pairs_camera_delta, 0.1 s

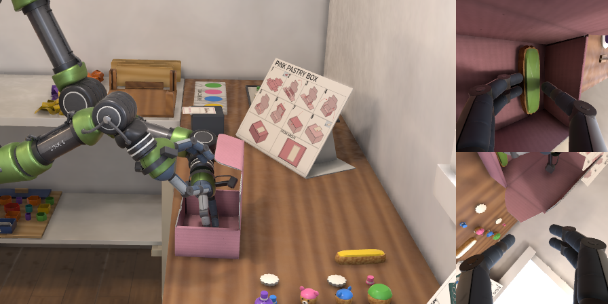R -51 43 1513, 78 26 57, -1 -91 42, 53, tips 0 -36 146, 12 35 147, -12 35 147. L -44 194 1717, 14 97 -20, -12 -19 -97, 29, tips 0 24 145, 12 -23 147, -12 -23 147. Base. Camera 1690, 3 -93 -36

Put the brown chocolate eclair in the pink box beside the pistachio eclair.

R: position x=+0 y=+0 z=+0 grip=+1 thumb thumb_x=+0 thumb_y=+0 thumb_z=+0 index index_x=+0 index_y=+0 index_z=+0 middle middle_x=+0 middle_y=+0 middle_z=+0 | L: position x=-1 y=+4 z=-15 rotation rx=-0.3 ry=-0.1 rz=+0.2 thumb thumb_x=+0 thumb_y=+0 thumb_z=+0 index index_x=+0 index_y=+1 index_z=+0 middle middle_x=+0 middle_y=+0 middle_z=+0 | base forward=+0 left=+0 turn_left=+0.0
